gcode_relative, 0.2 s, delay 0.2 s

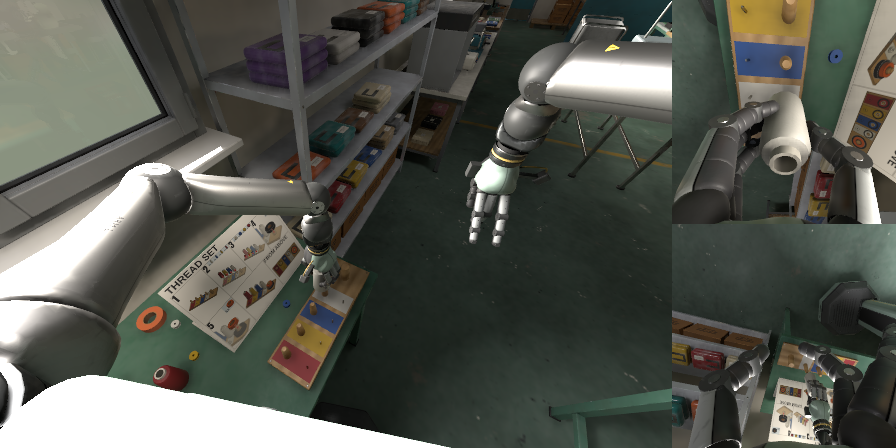R 607 -249 1221, 3 0 -100, -100 0 -3, 34, tips 0 -27 145, 23 103 129, 0 25 147, -23 102 130. L 512 122 965, 0 0 -100, 34 94 0, 40, tips 0 30 145, 23 -15 146, 0 -28 146, -23 -18 147. Base. Camera 135 12 1648, 65 11 -75, 16 -99 0

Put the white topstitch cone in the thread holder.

T1 G91 G1 X0.0 Y0.0 Z0.0 A0.0 B0.0 C0.0 S33.8
T2 G91 G1 X0.7 Y-0.4 Z-0.1 A-0.2 B-0.2 C0.0 S25.3
